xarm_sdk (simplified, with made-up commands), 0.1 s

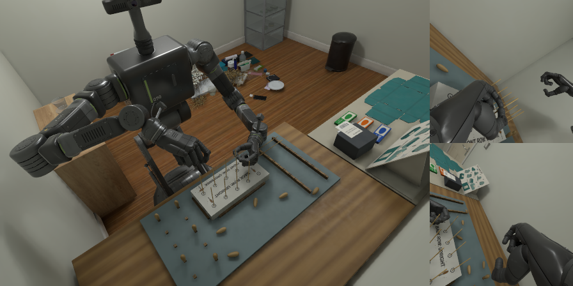R 489 -120 297, 33 5 -94, 74 61 29, 19, tips 16 23 106, 17 70 107, 6 44 74, -10 40 66, -21 39 59. L 438 63 136, -15 -98 16, -99 14 -5, 0, tips 17 -39 106, 19 -52 108, 7 -45 64, -10 -42 57, -22 -41 52. Base. Camera 929 -308 878, -59 35 -72, 60 80 -10
right.set_servo_cartesian([489.3, -120.1, 297.3, 162.9, 9.3, 126.7])
right.set_gripper_position(166)
right.move_thumb(16.5, 23.1, 106.1)
right.move_index(17.0, 70.1, 107.4)
right.move_middle(6.2, 43.6, 74.4)
right.move_ring(-10.1, 40.0, 65.7)
right.move_little(-21.2, 39.4, 59.3)
left.set_servo_cartesian([437.7, 63.3, 135.6, -16.6, -80.7, 98.2])
left.set_gripper_position(0)
left.move_thumb(17.5, -39.3, 106.0)
left.move_index(19.2, -51.9, 107.8)
left.move_middle(6.5, -44.5, 64.0)
left.move_ring(-9.7, -41.7, 57.4)
left.move_little(-21.6, -41.3, 52.4)
base.move(0.0, 0.0, 0.0)

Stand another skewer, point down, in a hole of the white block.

right.set_servo_cartesian([489.3, -120.2, 297.3, 162.9, 9.3, 126.7])
right.set_gripper_position(173)
right.move_thumb(16.5, 22.6, 105.9)
right.move_index(16.2, 70.2, 107.4)
right.move_middle(6.2, 43.6, 74.3)
right.move_ring(-10.1, 40.1, 65.5)
right.move_little(-20.9, 39.5, 59.3)
left.set_servo_cartesian([437.6, 63.7, 123.9, -37.6, -85.2, 119.1])
left.move_thumb(17.6, -41.7, 104.7)
left.move_index(19.9, -48.5, 105.7)
left.move_middle(6.5, -44.4, 64.5)
left.move_ring(-9.7, -41.5, 57.5)
left.move_little(-21.2, -40.8, 52.7)
